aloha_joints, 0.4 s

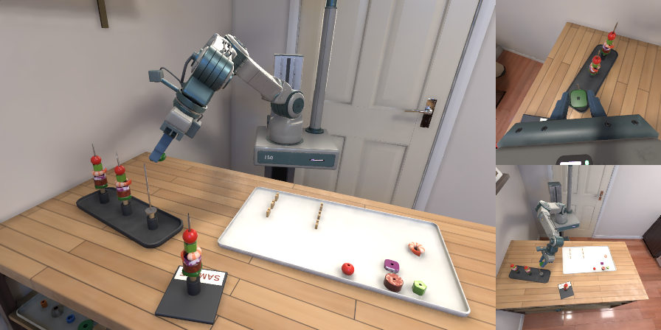R joints 46 56 63 63 -83 86 -88, 677 -328 218, 7 -57 -82, -99 -12 0, 35. Torso joints 546. Camera 1259 -88 471, -90 -5 -42, -7 100 3
[0.808, 0.981, 1.101, 1.095, -1.453, 1.500, -1.534, 0.32, 0.546]

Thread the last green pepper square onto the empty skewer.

[0.805, 0.997, 1.087, 1.047, -1.457, 1.488, -1.572, 0.31, 0.546]
